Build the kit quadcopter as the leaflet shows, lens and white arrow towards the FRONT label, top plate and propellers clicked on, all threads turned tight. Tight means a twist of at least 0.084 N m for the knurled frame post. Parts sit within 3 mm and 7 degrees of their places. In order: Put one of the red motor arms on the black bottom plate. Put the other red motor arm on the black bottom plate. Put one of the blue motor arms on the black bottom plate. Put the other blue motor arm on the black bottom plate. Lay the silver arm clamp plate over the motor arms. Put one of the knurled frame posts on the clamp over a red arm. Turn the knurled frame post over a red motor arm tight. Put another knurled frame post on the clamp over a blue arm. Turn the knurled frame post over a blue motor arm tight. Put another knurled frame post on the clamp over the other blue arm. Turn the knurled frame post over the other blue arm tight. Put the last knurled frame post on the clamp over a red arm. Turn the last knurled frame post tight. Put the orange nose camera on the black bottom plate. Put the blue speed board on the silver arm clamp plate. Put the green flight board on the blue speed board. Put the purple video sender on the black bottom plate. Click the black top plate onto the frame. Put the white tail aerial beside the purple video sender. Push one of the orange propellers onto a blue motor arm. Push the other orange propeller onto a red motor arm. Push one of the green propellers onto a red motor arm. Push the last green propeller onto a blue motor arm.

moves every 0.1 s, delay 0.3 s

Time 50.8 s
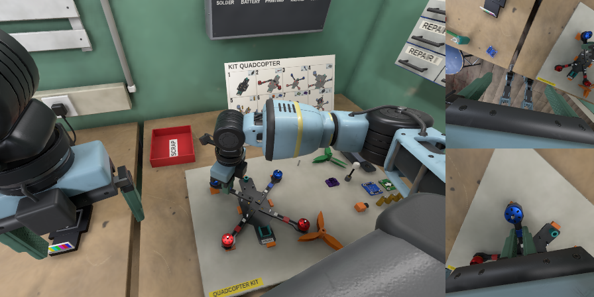C543 R505628342500600500548500588012e580564326 L457571283500600500590500543110e391546255 E475543

R500506500
R500506500
R500506500
R500506500
hold
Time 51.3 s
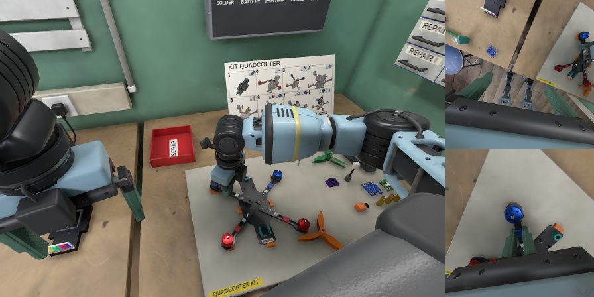C543 R505631342500600500548500588012e580565325 L457571283500600500590500543110e391546255 E475543

hold
hold
R500501500500500500510
R500501500500500500509
hold
hold
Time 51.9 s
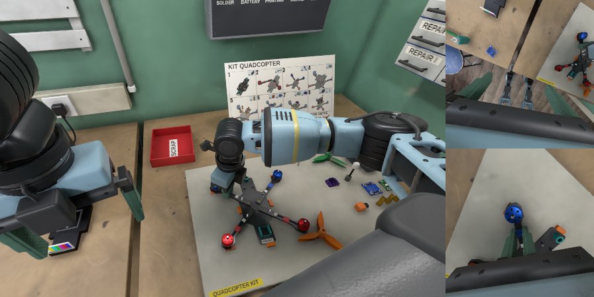C543 R505633342500600500548500588018e579566325 L457571284500600500590500543110e391546255 E475543

R500494500500501500500
R501485500
R509477499500503500500e510486501
R523473496500506500500
R538475495500509500540
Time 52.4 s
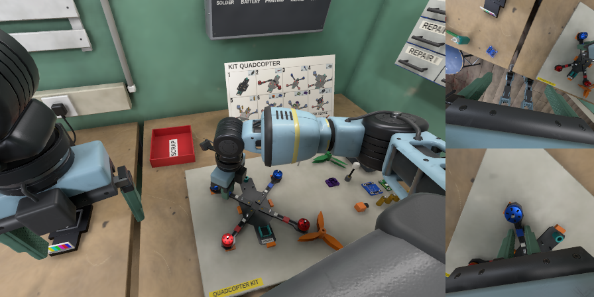C543 R505630342500600500548500588021e580565325 L457571283500600500590500543110e391546255 E475543

R547482493500510500540
R551489492500510499540
R552494492500509499540
R552497492499509500540
R552499492499510500528
